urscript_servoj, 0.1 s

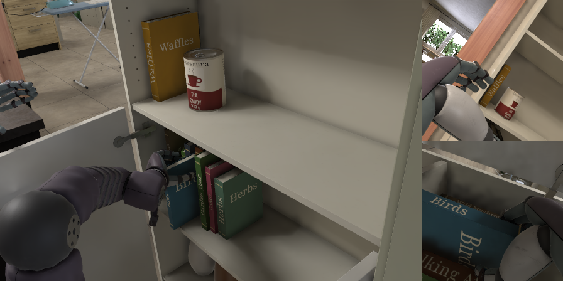R joints 77 -15 80 125 13 -15 -93, 617 -297 165, 73 -57 -38, 62 78 0, 33, tips 15 18 139, 21 66 140, 4 66 141, -13 67 136, -28 69 121. L joints 4 -2 6 95 86 62 -32, 501 55 421, -13 -99 -4, -90 14 -42, 114, tips 15 24 137, 21 -109 141, 4 -109 141, -13 -110 136, -28 -111 118. Torso joints 269. Camera -274 -501 753, 87 12 -48, 10 -99 -7
servoj([1.3444, -0.2683, 1.3992, 2.1879, 0.2273, -0.2581, -1.6214]) # right
rq_move(180) # right
set_thumb([0.015, 0.018, 0.139]) # right
set_index([0.021, 0.066, 0.140]) # right
set_middle([0.004, 0.066, 0.141]) # right
set_ring([-0.013, 0.067, 0.136]) # right
set_little([-0.028, 0.069, 0.121]) # right
servoj([0.0737, -0.0311, 0.1095, 1.6630, 1.5029, 1.0813, -0.5563]) # left
rq_move(0) # left
set_thumb([0.015, 0.024, 0.137]) # left
set_index([0.021, -0.109, 0.141]) # left
set_middle([0.004, -0.109, 0.141]) # left
set_ring([-0.013, -0.110, 0.136]) # left
set_little([-0.028, -0.111, 0.118]) # left
set_torso([0.269])

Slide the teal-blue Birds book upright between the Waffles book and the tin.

servoj([1.3472, -0.2727, 1.4015, 2.1876, 0.2293, -0.2582, -1.6219]) # right
set_thumb([0.015, 0.017, 0.139]) # right
set_middle([0.004, 0.067, 0.141]) # right
set_ring([-0.013, 0.067, 0.135]) # right
set_little([-0.028, 0.070, 0.121]) # right
